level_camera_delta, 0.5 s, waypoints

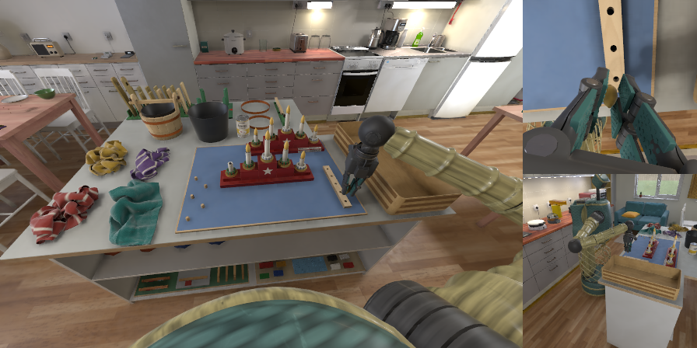R 316 497 461, 0 100 1, 96 1 -28, 15. Base. Head -20 43. Camera 592, 0 68 73, 100 0 0

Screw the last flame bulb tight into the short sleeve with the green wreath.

R339418543499448499494 B500500500
